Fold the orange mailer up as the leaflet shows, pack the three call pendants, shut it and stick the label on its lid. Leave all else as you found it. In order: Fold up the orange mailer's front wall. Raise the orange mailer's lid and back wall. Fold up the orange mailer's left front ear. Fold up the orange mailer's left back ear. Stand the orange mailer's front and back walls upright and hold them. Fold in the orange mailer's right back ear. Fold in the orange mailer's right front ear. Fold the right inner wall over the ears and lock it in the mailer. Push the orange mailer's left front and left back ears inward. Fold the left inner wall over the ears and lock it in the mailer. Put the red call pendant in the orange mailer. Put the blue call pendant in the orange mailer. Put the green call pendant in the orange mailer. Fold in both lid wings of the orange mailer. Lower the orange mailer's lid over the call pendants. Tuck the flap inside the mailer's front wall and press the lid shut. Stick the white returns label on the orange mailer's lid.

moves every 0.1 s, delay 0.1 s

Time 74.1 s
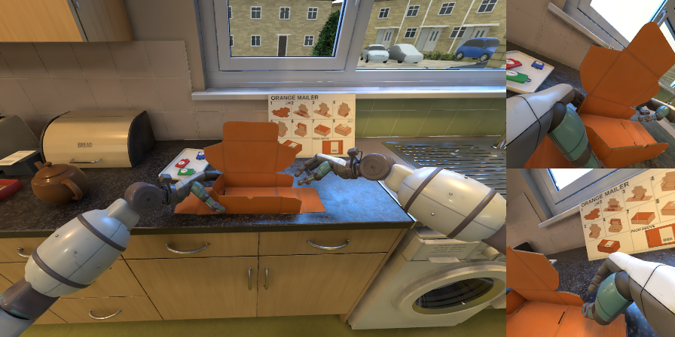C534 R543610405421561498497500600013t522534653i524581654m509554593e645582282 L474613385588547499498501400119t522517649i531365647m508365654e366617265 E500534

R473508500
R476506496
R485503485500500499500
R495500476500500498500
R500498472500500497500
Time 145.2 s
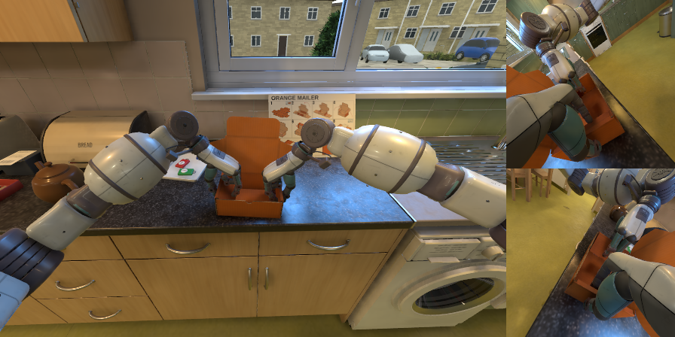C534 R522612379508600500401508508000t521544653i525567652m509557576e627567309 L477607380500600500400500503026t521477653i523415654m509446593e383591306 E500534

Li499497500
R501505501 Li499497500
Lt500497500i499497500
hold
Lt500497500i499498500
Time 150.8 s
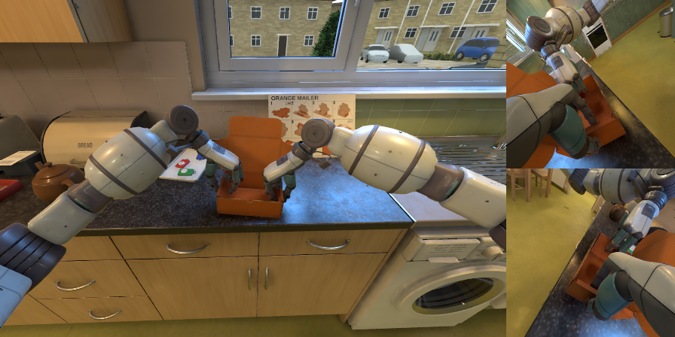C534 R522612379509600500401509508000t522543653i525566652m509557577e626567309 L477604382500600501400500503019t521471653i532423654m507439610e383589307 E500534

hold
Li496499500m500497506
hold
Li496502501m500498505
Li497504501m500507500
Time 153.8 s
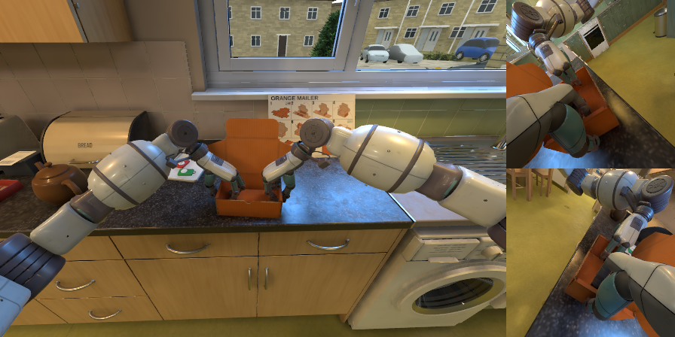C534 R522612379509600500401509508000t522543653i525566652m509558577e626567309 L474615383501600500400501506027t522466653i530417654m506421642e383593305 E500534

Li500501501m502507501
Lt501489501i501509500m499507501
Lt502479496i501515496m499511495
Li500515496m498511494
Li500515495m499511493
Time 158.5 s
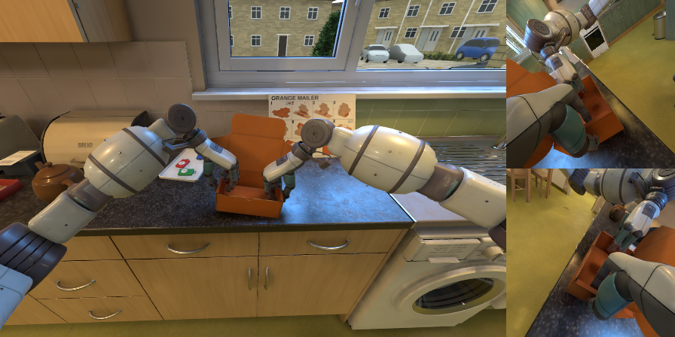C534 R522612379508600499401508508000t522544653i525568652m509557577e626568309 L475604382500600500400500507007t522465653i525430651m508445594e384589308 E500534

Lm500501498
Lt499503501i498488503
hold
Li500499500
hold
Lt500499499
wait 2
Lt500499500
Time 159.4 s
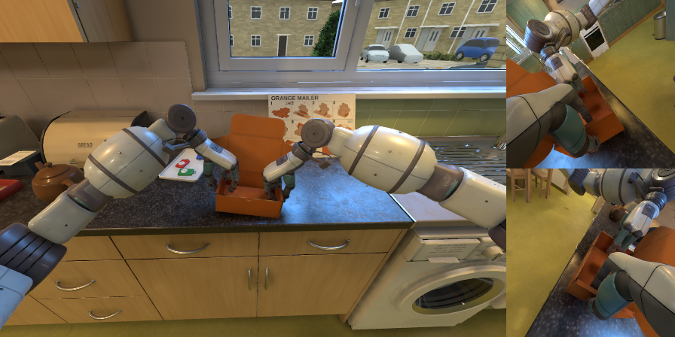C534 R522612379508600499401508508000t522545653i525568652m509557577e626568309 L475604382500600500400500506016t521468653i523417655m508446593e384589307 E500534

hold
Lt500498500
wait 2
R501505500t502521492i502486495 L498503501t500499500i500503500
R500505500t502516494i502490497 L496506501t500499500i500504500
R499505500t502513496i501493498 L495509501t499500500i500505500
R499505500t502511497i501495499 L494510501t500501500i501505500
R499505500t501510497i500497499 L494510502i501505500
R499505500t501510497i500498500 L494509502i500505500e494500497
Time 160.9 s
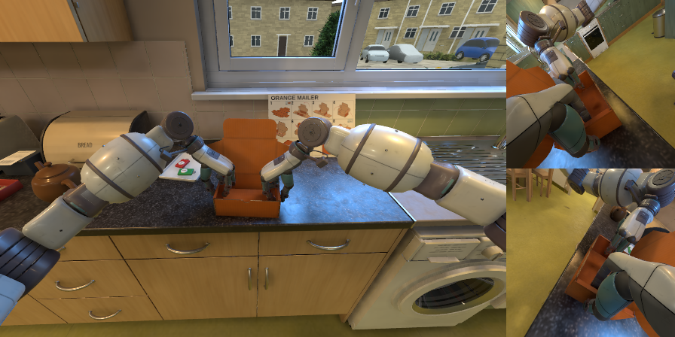C534 R520611379509600499401509508001t521542653i525569653m509558578e625567310 L472609383500600501400500507010t521468653i525431655m509445589e381590305 E500534

L497517501t500497500i500502500
L497519501t500493499i500504498m500501503
Rt501507498 L496521501t501490498i501506497m500501499
L495522501i501506498m500500498
Ri500498500 L495517502m500500497
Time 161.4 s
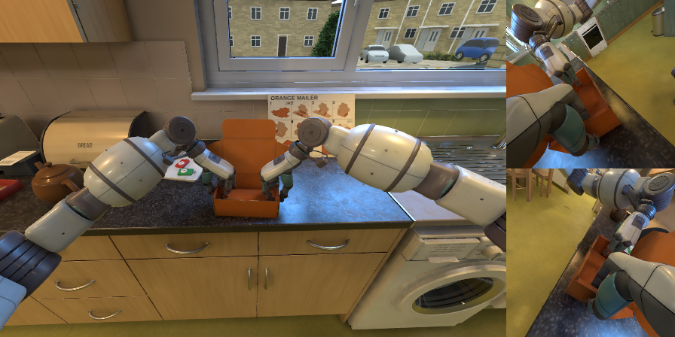C534 R520611379509600500401509507000t521543653i525570653m509558577e625567310 L472614383499600501400499507004t522464653i525437653m508441587e382592305 E500534

L495512502t500493499m500501497
Lm500501498
Ri501497499
Rt501507498
Ri500497499
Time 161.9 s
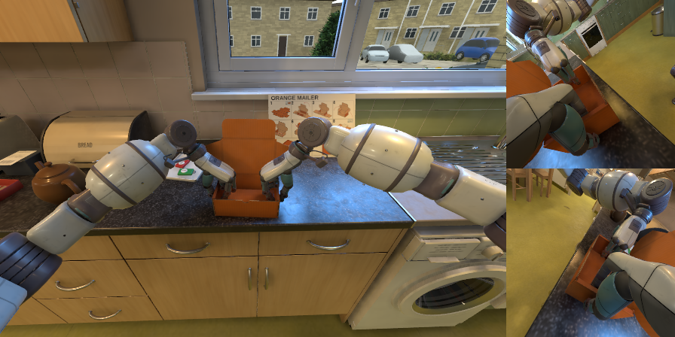C534 R520611379509600500401509507000t521543653i525570653m509558577e625567310 L472615383498600500400498507005t522463653i526438653m508439585e382592304 E500534

hold
Lt500497500i500501500m500501499
L495505501t500499500i500499500m500501500
L495504500500498497500t500501500m500501500
L495503500i500499500m500501500
L495500501499498497500t500502500i500499500
L495495501i500498500
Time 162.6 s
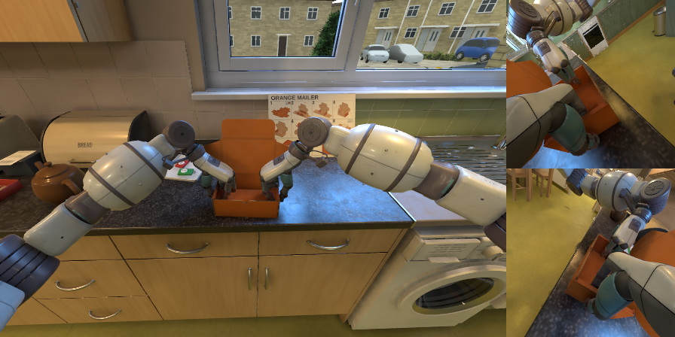C534 R520611379509600500401509507000t521543653i525570653m509558577e625567310 L471615382500600501400500506007t522465653i525436654m508437585e381593303 E500534

L495489501t500505500i499495500
L495485502i498487500m500507503
Rt500505499 L494487502t500502500i498486501m501507502
L493491502t500499500m501509505
Rt500505499 L491494501t500498500
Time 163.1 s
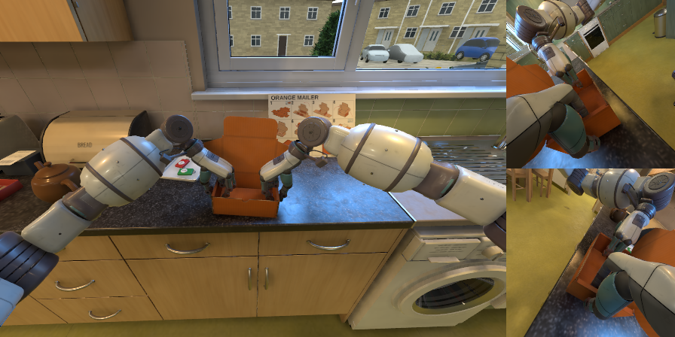C534 R519611379509600500401509507000t522545653i524571654m509558578e624567310 L471610382500600500400500505017t522469653i524423654m508440591e380591304 E500534

L492495501t500497500m500507502
L494497502t500497500m500506501
L495500502t500497500m500506500
Lm500504500
hold
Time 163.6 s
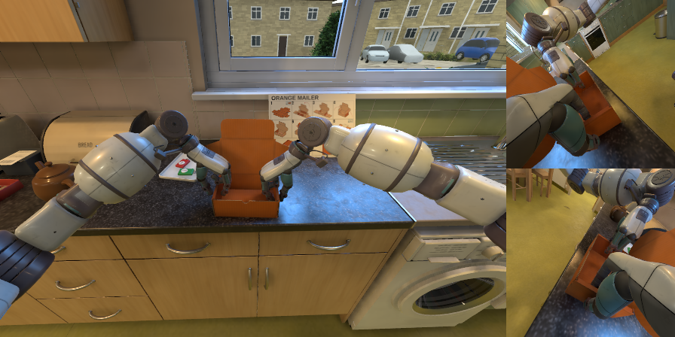C534 R520611379509600500401509508000t521545653i524571654m509558577e625567310 L468608383501600500400501505010t522465653i523420655m509449594e379590304 E500534

Lm500501499
L501502501m500500499
L503500500500500501500m500499499
L504497499m500499499
Rt501506498 L504497499
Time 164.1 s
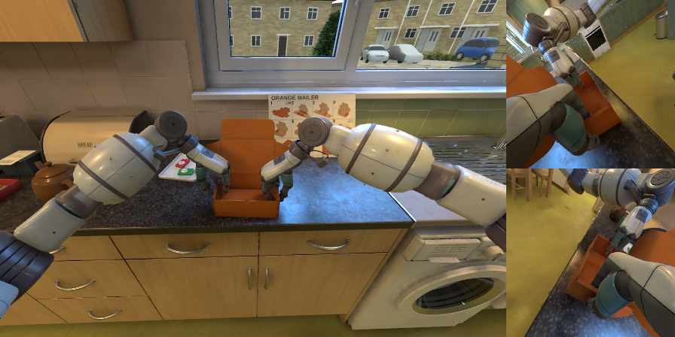C534 R520611379509600500401509508000t521545653i524571654m509557577e625567310 L469607382501600500400501505009t522464653i523420655m509450592e380590304 E500534

Lm500499501
Lm500499501
Lm500498501
Lm500498501
L501502501t499496500i500502500m500497501
L500505501t499495500i500504500
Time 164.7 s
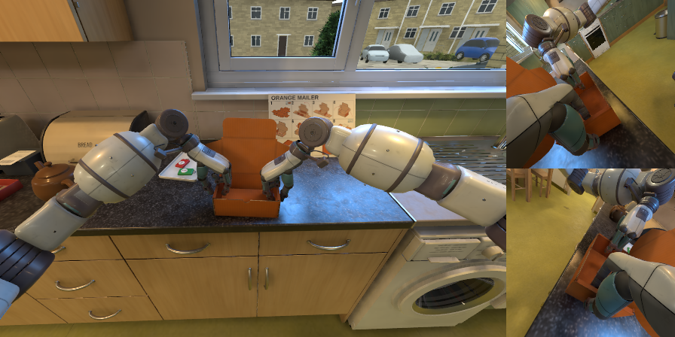C534 R520611379508600500401508508000t521545653i524571654m509557576e625567309 L469607382501600500400501505009t522464653i523420655m509447593e380590304 E500534

L500507501t500495500
L500508501t500495500i500504500
L500508501t500495500i500504500
Rt501507498i500497499 L500510501499500501500t500496500i500504500
L500513501t500495500i500504500
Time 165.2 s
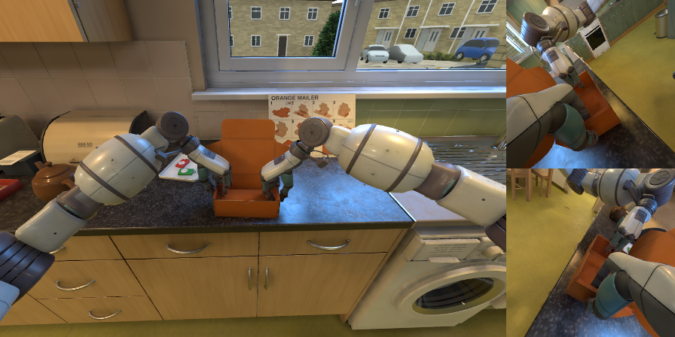C534 R520611379509600500401509508000t521544653i524571654m509557577e625567310 L469608382501600501400501505000t521456653i524426655m509446590e380591304 E500534

L499516501t500495500i500499500
L499519501t500498499i500502499m500500503
L498522501t501495498i501505499m500500502
L498524501t501493497i501507498m500501498
L497526501m500500498
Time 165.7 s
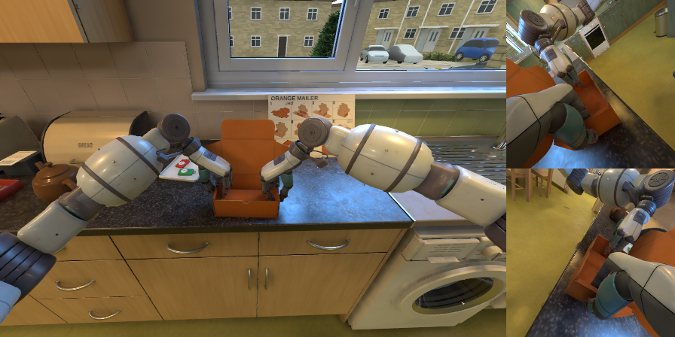C534 R520611380509600500401509508000t521545653i524571654m509558577e625567310 L470610383500600501400500505000t522456653i525430654m509444584e380591304 E500534

L497527501m500500498
Lm500501500
Lm500503500
L494522501m500503500
L494522501
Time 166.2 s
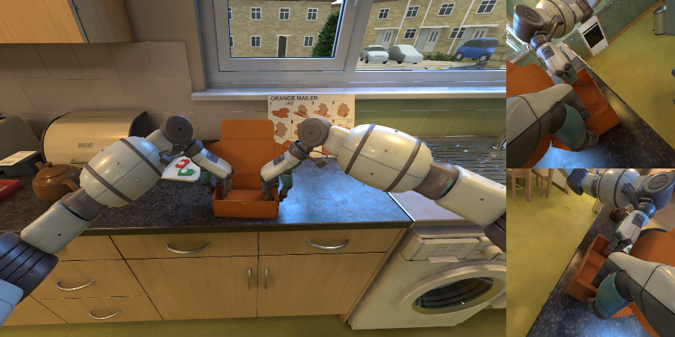C534 R519611380509600500401509507000t521545653i524571654m509558577e624567311 L470611383498600502400498506001t522459654i525433653m509442578e380591305 E500534

Rt501508498i501493498m500498502 L494521501t501486496i501503499m500503502
Rt502517495i503485495m500497504 L495517502t502477493i502512496m500503503
R503506503t503526490i504476490m500497503 L495513502t503468488i504520491
R503505503t503527489i504475489m500498502 L496508502t503467488i504520491m500502502
R503505503t503527489 L497505502i502520490m500502501e496501496
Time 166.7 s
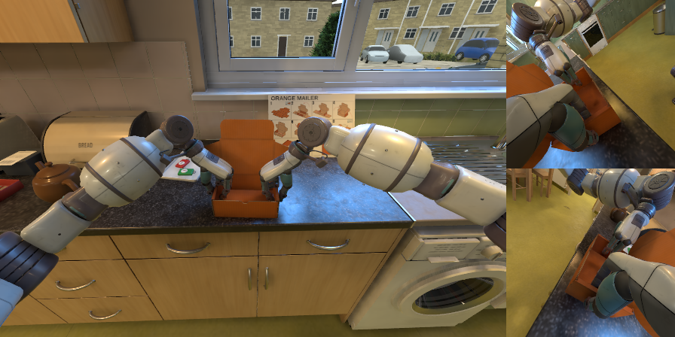C534 R520611379509600500401509507000t522546653i526570654m509557578e625567310 L470611382498600502400498506000t522458654i533435653m509442578e380591304 E500534

R503505506499499501500 L498505503498498497500
R504505508499498501500i494476489m500499501e497499502 L498505505498497498500
R504505510498497500500t500528488 L499505507499497498500i504521490
R504505513498496500500 L499505509499497498500
R502505514499496500500t507527489 L499505508499496498500
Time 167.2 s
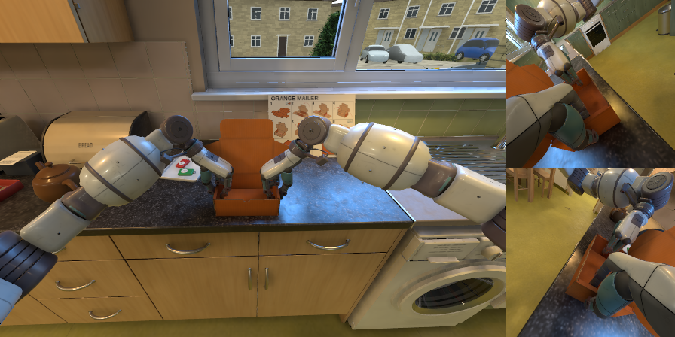C534 R520611383509600500400509504000t519546653i525569654m509557577e623567312 L470611384499600500400499502000t522457654i525434653m509442577e380591304 E500534

R502505513500497500500 L498505508t501469488
L498505505500498499500
hold
L499505502
R502505503
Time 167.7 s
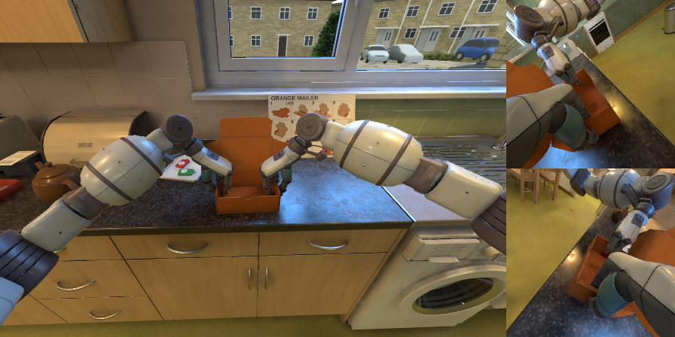C534 R520611386509600500400509501000t519546653i525569654m509557577e621567313 L470611385499600500400499499000t521458654i525434653m509442577e381591305 E500534

Rt509528489i504477490 Lt500469487i505522489m500502501
R502504502t505515495i502488495m500500501 L498504502t499484495i502511495m500501501
R502502502t499500500i499500500 L498503502t501500500i500501500m500500501
R502501502t500499500 L498501502t500501500i500499500
R502500502t500499500i499500500 L499499502
R502499501i500500499 Lt500500499i500500499
Rt501499500i501501500 Lt500501500i500499500
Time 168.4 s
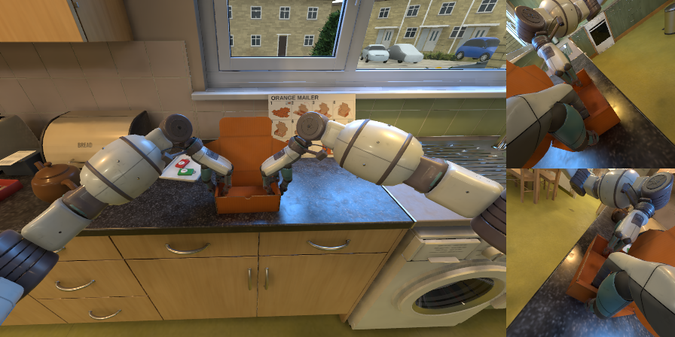C534 R521611385509600500400509501000t519544653i524573654m509557578e621567312 L470611385500600500400500499002t522459654i525431653m509442578e381590304 E500534

Rt501494500i500504500m500499501 L499500500t500505500i499495500m500501502
Rt501490500i499510500m500496506 Lt500507500i498488501m500502505
Rt502488500i498515499m500496510 Lt500509500i498483501m500503511
Rt502490500i498511500m500499511 Lt500507500i498487501m500502515
Ri499505500m499500511 Li499494500m500500512
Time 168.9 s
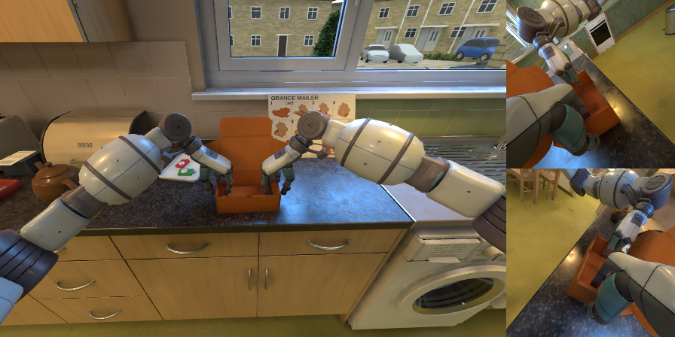C534 R521609386508600500400508502018t521531653i523587654m509553585e621566313 L470609386500600501400500499018t521469654i522414655m509447587e381590305 E500534

Ri500500501m499501510 L501506501499500500500i500499500m499498512
Rm499501511 L501507501m499499511
R500505502t500497500i499502500m500502512 L502506501m499498512
R500497502499498501500t500494500i499505500m500504512 L502497500499499501500t500504499i499497500m500497512
R499488503498497503500t500493500i499506500m500505511 L502488499t500508499i499493500m500496511
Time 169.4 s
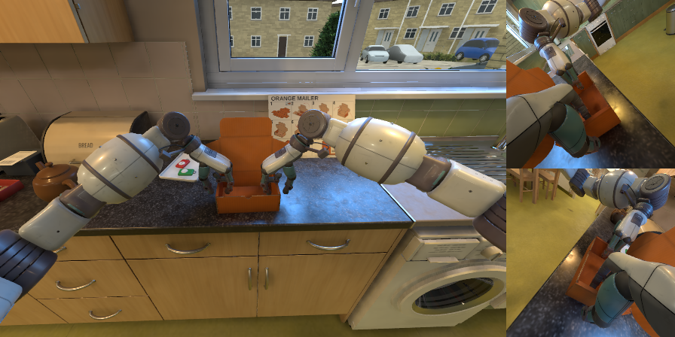C534 R521608386507600501400507501023t521527653i522590655m509552595e622566313 L470608386501600501400501498020t521471654i523413655m508447595e380590305 E500534

R499480503498496504500m499505509 L501479498499498501500m500497508
R499474502499496504500m500502499e498490504 L500472497499498500500m499500500
R499471500500496503500m500499493e498489504 L500470496499498500500m500501496
R499474500500497503500m500498492e499490503 L500473496499498500500m500501495
R499484501499498502500m500497495 L500483498
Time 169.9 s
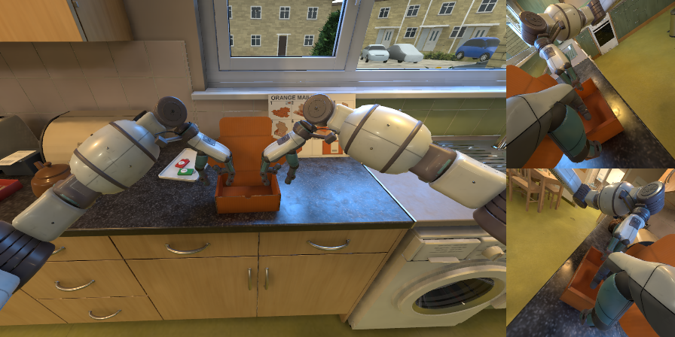C534 R520596386501600500400501495031t521522653i522593655m508555596e621562314 L470595384500600499400500495031t521478653i522406655m508445598e380585307 E500534

Rm500499498 L500494500m500501497
Rm500500499 Lm500501497
Lm500501497
Lm500500498
Lm500500498
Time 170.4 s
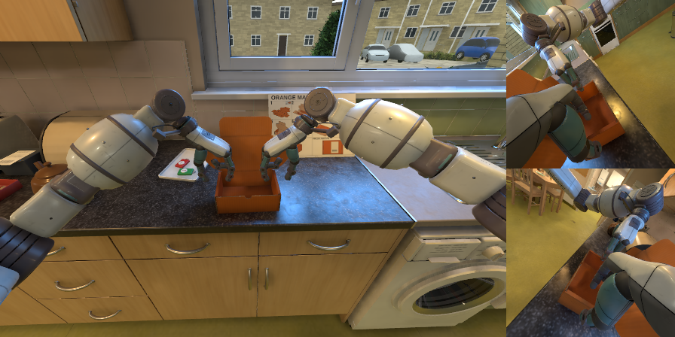C534 R520594386500600499400500494031t521522653i522593655m508554593e620561314 L470594383500600499400500494031t521478653i522406655m508446594e380584307 E500534

hold
L500501500
hold
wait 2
R501497498501500500500 L499497499501500500500
R501495498 L498494498
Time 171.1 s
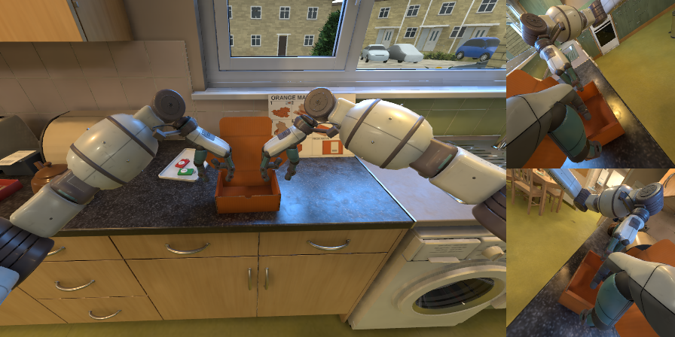C534 R520594386500600499400500494031t521522653i522593655m508554593e621561314 L470594383500600499400500494031t521478653i522406655m508446593e380584307 E500534

R500495498501501501500 L498494498501500500500
hold
R500500500500500500500
hold
hold
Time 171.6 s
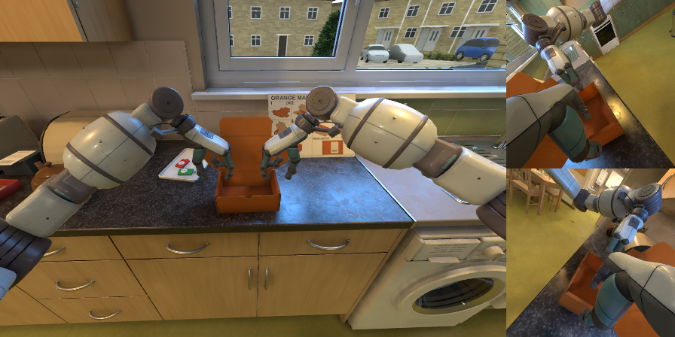C534 R520593386500600500400500494031t521522653i522593655m508554593e621561314 L469592383500600500400500494031t521478653i522406655m508446593e379583307 E500534

R516495496505500500500 L475496491502501500500
R534488492510499501500 L450491485503503500500
R545483489513499501500 L438489491504504499500e463491472
R541484488512499501500 L447491506504504499500
R527491494 L455495526504504500500
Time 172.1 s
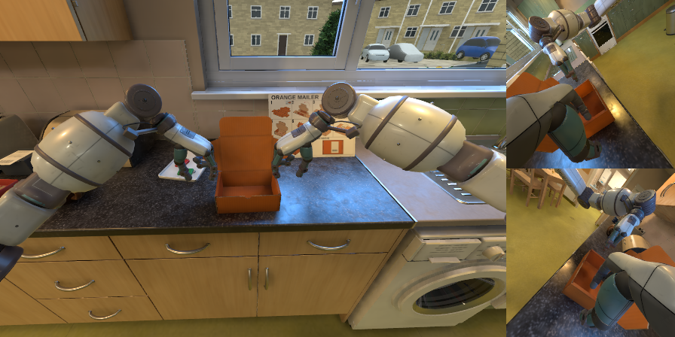C534 R535587384499599516400500493031t521522653i522594655m508554593e635560304 L450589381501600506400501499031t521478653i522406655m508446593e367581298 E500534

R512499500 L462499541504505501500
L468501555505505501500
R499502502500500500500 L471502563505505500500
L474502565506505500500
L476502565506505501500
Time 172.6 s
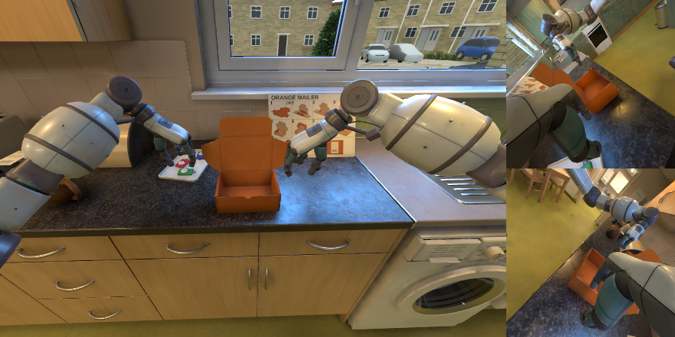C534 R538587383499598518400500493031t521522653i522594655m508554593e637560300 L435588403503599512400502507031t521478653i522406655m508446593e376575307 E500534

L477505562506504501500e535471534
L478507559506504501500
L482508548505503502500
L489505533504502502500
L493503521503501502500
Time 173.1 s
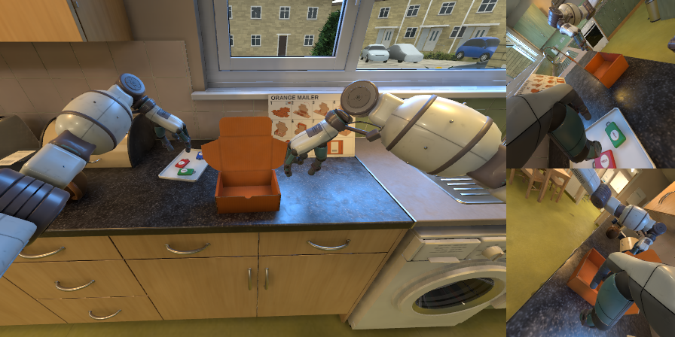C534 R538587383499598518400500493031t521522653i522594655m508554593e637560300 L424591431504598519401502514031t521478653i522406655m508446593e394561322 E500534

L493503517503501501500
L493503518
L493504519502501501500
L494504518502501501500
L495503514502501501500
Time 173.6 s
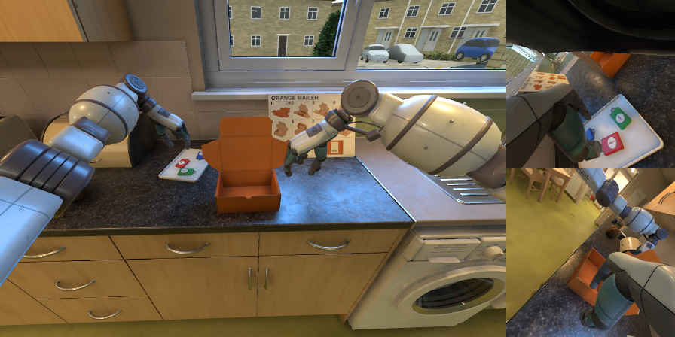C534 R538587383499598518400500493031t521522653i522594655m508554593e637560300 L420593441505597523401501516031t521478653i522406655m508446593e407549330 E500534

hold
hold
hold
hold
hold
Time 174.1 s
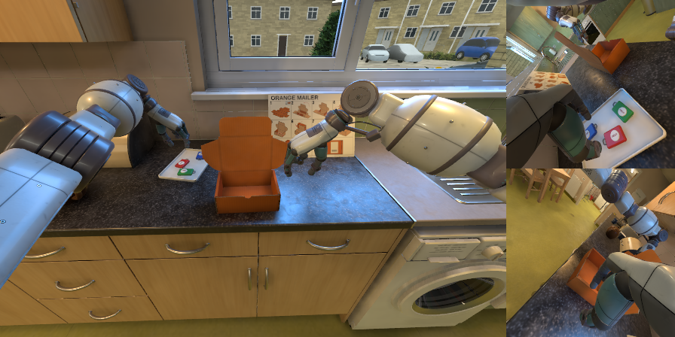C534 R538587383499598518400500493031t521522653i522594655m508554593e637560301 L419594443504597524401500517031t521478653i522406655m508446593e414542332 E500534

hold
hold
R501500500 L501500501
L501500501
hold
